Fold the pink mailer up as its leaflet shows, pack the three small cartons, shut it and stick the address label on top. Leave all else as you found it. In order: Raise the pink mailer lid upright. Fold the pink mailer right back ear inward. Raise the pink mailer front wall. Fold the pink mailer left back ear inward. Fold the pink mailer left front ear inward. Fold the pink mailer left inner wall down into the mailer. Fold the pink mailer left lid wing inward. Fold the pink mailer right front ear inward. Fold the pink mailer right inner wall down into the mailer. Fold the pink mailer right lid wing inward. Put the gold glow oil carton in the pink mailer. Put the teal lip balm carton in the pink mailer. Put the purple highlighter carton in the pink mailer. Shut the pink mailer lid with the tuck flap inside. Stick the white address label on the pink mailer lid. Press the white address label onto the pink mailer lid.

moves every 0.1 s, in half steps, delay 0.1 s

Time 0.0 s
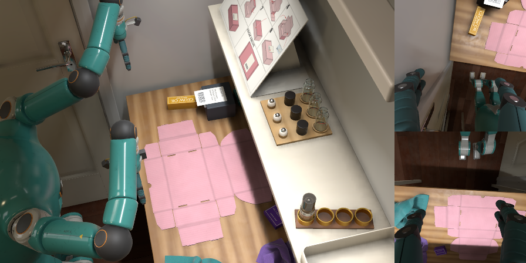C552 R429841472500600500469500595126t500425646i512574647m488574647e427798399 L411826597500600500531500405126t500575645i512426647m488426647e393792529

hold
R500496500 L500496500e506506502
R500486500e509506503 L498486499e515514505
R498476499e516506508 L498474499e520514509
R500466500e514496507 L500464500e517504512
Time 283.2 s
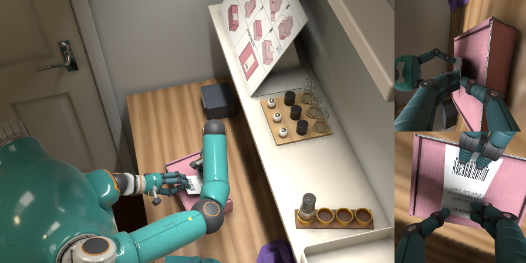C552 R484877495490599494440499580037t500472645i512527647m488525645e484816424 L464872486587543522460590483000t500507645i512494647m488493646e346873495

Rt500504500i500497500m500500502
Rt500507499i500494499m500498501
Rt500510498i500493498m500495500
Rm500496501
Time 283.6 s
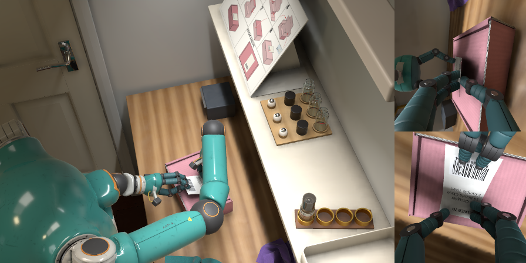C552 R484877495491599494439499579036t500471645i512525646m488525644e484816424 L464872486587543522460590483000t500507645i512494647m488493646e346873495

Rt500507499i500498499
Rt500502501i500501501m500498502
Rt500499501i500503501m500499502
Rt500497502i500504501m500501503 L503496499499500502500t500493497i500507497m500504499
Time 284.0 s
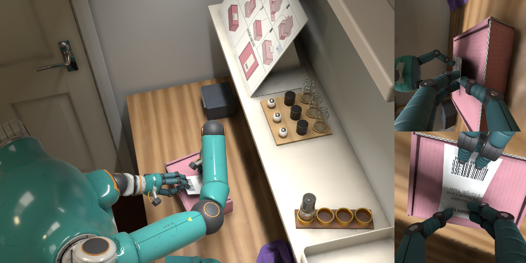C552 R483877496491599494439499579027t500478643i512521645m488524644e484816424 L464872486587543522460590483000t500507645i512494647m488493646e346873495

L504496501494500511500t500498499i500502499m500501500e524498510
Rt500496502i500503501m500502503 L508494503491500520500t500501500i500499500m500499500
L511494504488500528500t500502500i500498500m500498500
Rt500496502 L513494505488500530500t500501500i500500499m500500499
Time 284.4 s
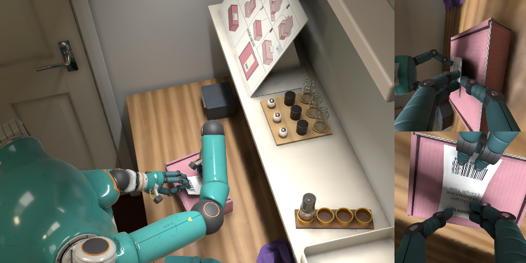C552 R483877496491599494439499579029t500478644i512525646m488523644e484816424 L464872486583553520451585479000t500508645i512493647m488493646e351873497

Ri500501500 L511498506487500531500t500501500i500499500m500499500
Rt500495502 L507500504487500531500t500504500i500496500m500496500
R505528491i500501500 L503500503488500530500t500511500i500490500m500492500
L500500500489500526500t500512500m500492500
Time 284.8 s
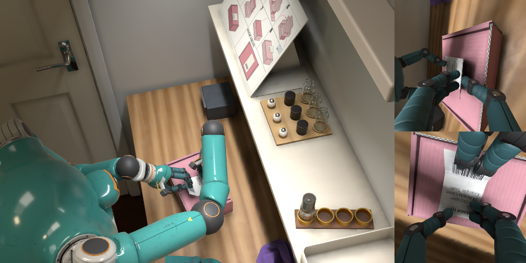C552 R483877496491599494439499579030t500478644i512526647m488524644e484816424 L465872486569571514434569472003t500511645i512491647m488490646e364871498

L498502499492498523500t500510500i500494500m500494501
L494502498493500519500
L492500497494500513500t500499500
L492498497497500509500t500497500
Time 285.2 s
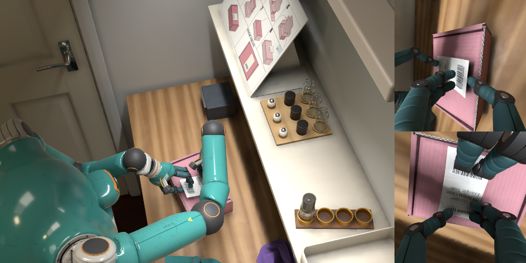C552 R483877496491599495439499579030t500478644i512526647m488524644e484816424 L463873485557582509424556468021t500522645i512483646m488483647e372869497

L494498498498500506500
L494498498499500504500t500498500
Rm500503503 L492500497
L491500495
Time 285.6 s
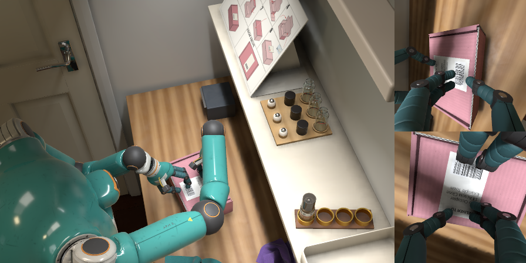C552 R483877496491599495439499579030t500478644i512526647m488524644e484816424 L461872484554584508422553467018t500519645i512483646m488483647e373869496

L493500496
L496500499
hold
hold
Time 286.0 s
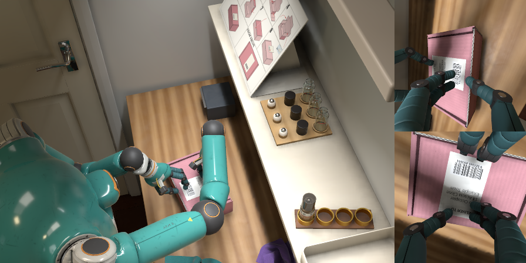C552 R483877496491599495439499579030t500478644i512526647m488524644e484816424 L459872484554584508422553467018t500518645i512483646m488483647e372870496

L504502501
L501500504498498499500
L488494528489492494500
L475490553480484491500
L471494571474480489500
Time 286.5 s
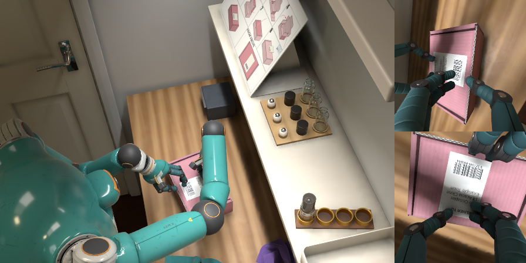C552 R483877496491599495439498579030t500478644i512526647m488524644e484816424 L457871487556583506425553461018t500518645i512483646m488483647e370870496

L475500580474480489500
R503530492 L483508592474480489500
L493512595476480490500
L501516572480484491500
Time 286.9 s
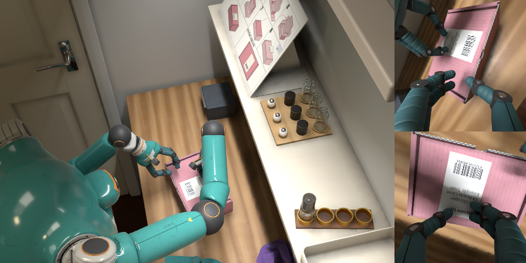C552 R483877496491599495439499579030t500478644i512526647m488523644e484816424 L452871505562578499437550441018t500518645i512483646m488483647e359872497

L508522543486488493500
L512530521
L512536508
L508524503
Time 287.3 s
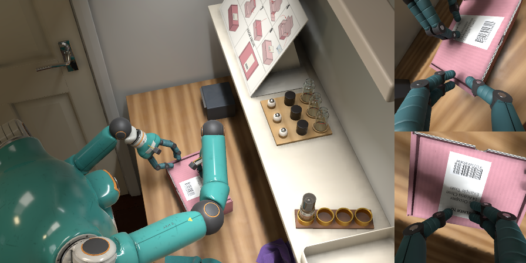C552 R483877496491599495439499579030t500477644i512526647m488523644e484816424 L454875513566575496443547432016t500517644i512483646m488483647e356873497

Lt500504502
Lt500506504
Lt500508504
R499530489 Lt500509505
R486528485495504502500 Lt500511505
R472524478493508502500 L504516506t500512505
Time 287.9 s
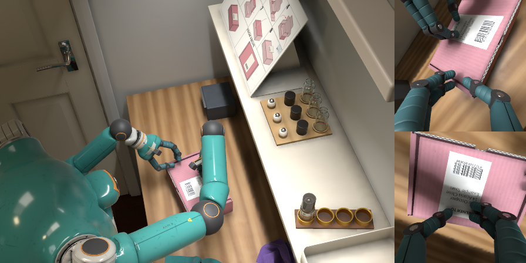C552 R483877496492600495439499580030t500477644i512526647m488523644e484816424 L454876513566575496443547432012t500513643i512483646m488483647e355873496

R460522476492508504500 Lt500512505
R459520477494508504500 Lt500513505
R463518479494508504500 Lt500514505
R465516479494508504500 Lt500515505
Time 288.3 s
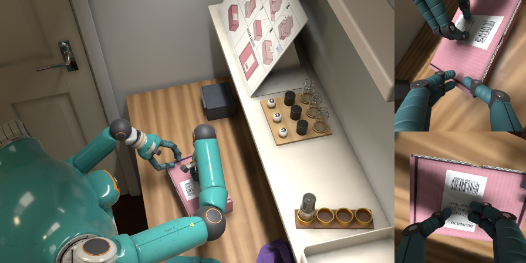C552 R476877492491599494444500583031t500475645i512526647m488521644e485819421 L454876513566575496443547432013t500513644i512483646m488483647e355873497

R466516482496508505500 L505518504t500516505
R468516483497506503500 Lt500517505
R470516483495506502500 Lt500517505
R472516482495506502500 Lt500517505
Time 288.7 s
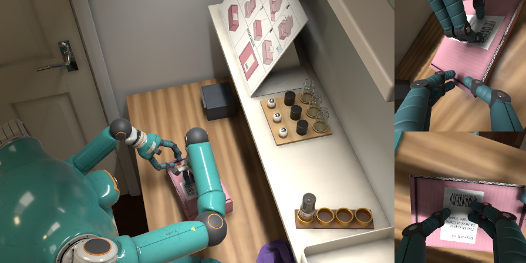C552 R470877488490599494449501586033t500474645i512526647m488521644e486821418 L454876513566575496443547432015t500515644i512483646m488483647e355873497

R474516483497506503500 Lt500517505
R477516480 Lt500518505
R488518479495496502500
R499518478495488502500 Lt500519505
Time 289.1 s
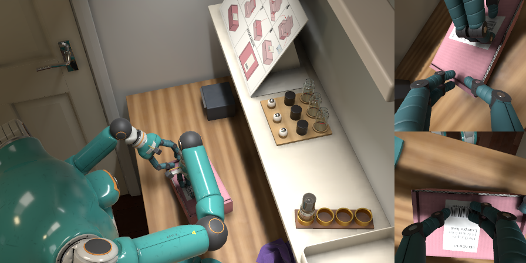C552 R466877485490599494452500587033t500473645i512526647m488522644e486823416 L454876513566575496443547432015t500516645i512483646m488483647e355873497

R512518479495482502500
R520520479495478502500t500499500i500501500m500504502
R502502501500500500500m500501502 L502502501500500500500
Rm500498502
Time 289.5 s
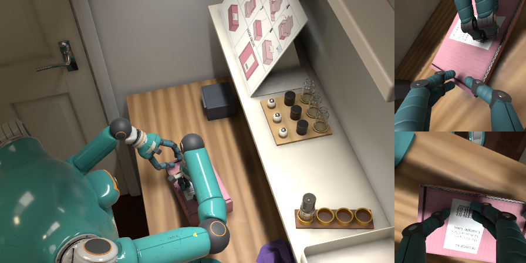C552 R467877483490599494442499581039t500472645i512526647m488530645e488822413 L454875513567575496444547432016t500517645i512483646m488483647e355873497

Rm500498502
Lt500513503
R502504501 Lt500511502
Rm500502501 Lt500510502
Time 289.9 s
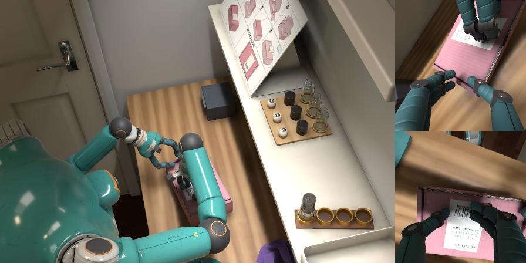C552 R467877484490599494445499584037t500472645i512527647m488526647e488823414 L454874514567574497444548432021t500522647i512483646m488483647e356873497

L500516494t500509501
L501522492t500508501
L500524494t500508501
Rm500503501 Lt500508502
hold
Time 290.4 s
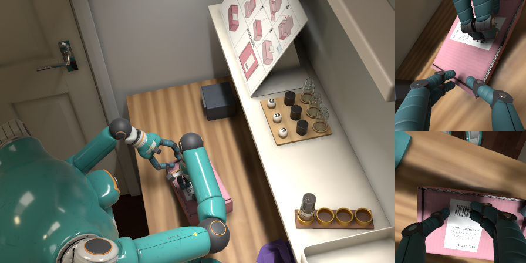C552 R467877484490599494446500584037t500472645i512527647m488526647e487823414 L454875513567574497444548432018t500519645i512483646m488483647e355873497

Rm500503500 L503518499
hold
R503510497497498501500
R504518493497496501500m500503501 Lt500510504
R507520492497492501500m500503501
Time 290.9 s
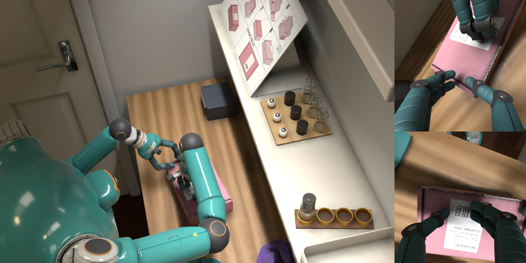C552 R467877484490599494445500583038t500472645i512527647m488527646e487823414 L454875513567574496444548432017t500517644i512483646m488483647e355873496

R509520493496490501500
R512520496496488501500 Lt500510504
R517520500494488500500
R525520502494488498500
